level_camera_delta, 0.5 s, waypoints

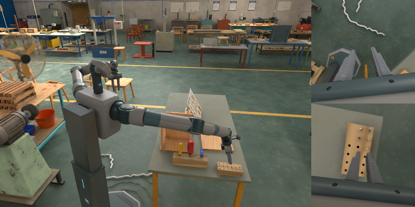R 544 1103 1261, 25 97 -4, -15 0 -99, 16. L -400 803 1975, 0 100 0, 81 0 59, 42. Base. Camera 1220, -1 44 90, 100 1 0

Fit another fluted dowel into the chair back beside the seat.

R525532487500500499500 L500500500 B500500500
